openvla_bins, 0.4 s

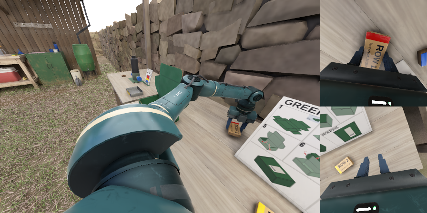R 403 298 51, 36 72 59, 31 50 -80, 27. L 412 120 594, 0 84 54, 89 25 -39, 54. Base. Head 72 32. Camera 1226, 0 -84 -54

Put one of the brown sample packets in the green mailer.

128 128 128 128 128 128 62 58 106 84 127 142 137 118 128 128 128 128 128
